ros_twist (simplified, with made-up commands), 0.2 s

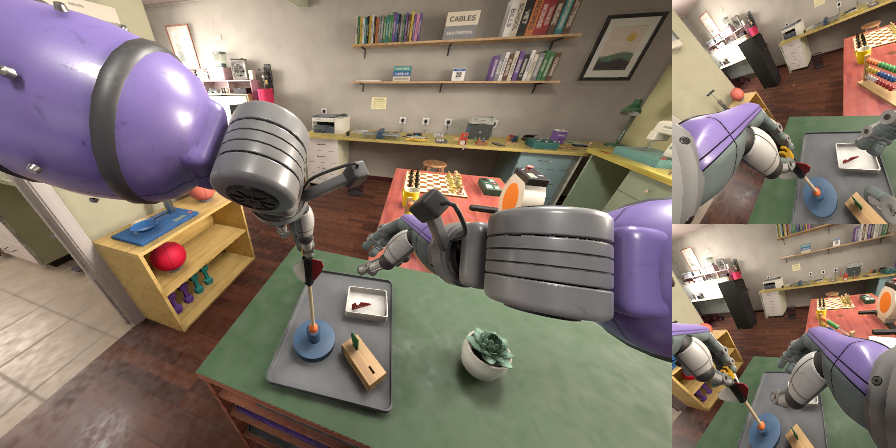R 466 -6 1075, 19 66 -73, 97 -23 4, 34, tips 15 22 124, 24 71 125, 6 71 125, -10 40 66. L 484 102 1072, 12 -13 -98, -90 -44 -5, 9, tips 16 -33 124, 24 -57 126, 6 -57 125, -11 -43 56. Base. Camera 183 11 1311, 84 11 -53, 13 -99 0

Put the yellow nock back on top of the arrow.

right_twist: {linear: {x: 0.000, y: 0.000, z: 0.000}, angular: {x: 0.00, y: 0.00, z: 0.00}}
right_gripper: {position: 0.034}
right_thumb: {thumb_x: 0.000, thumb_y: 0.000, thumb_z: 0.000}
right_index: {index_x: 0.000, index_y: 0.000, index_z: 0.000}
right_middle: {middle_x: 0.000, middle_y: 0.000, middle_z: 0.000}
right_ring: {ring_x: 0.000, ring_y: 0.000, ring_z: 0.000}
left_twist: {linear: {x: -0.002, y: 0.000, z: -0.015}, angular: {x: 0.00, y: 0.00, z: 0.00}}
left_gripper: {position: 0.000}
left_thumb: {thumb_x: 0.000, thumb_y: 0.000, thumb_z: 0.000}
left_index: {index_x: 0.000, index_y: 0.000, index_z: 0.000}
left_middle: {middle_x: 0.000, middle_y: 0.000, middle_z: 0.000}
left_ring: {ring_x: 0.000, ring_y: 0.000, ring_z: 0.000}
cmd_vel: {linear: {x: 0.000, y: 0.000}, angular: {z: 0.00}}
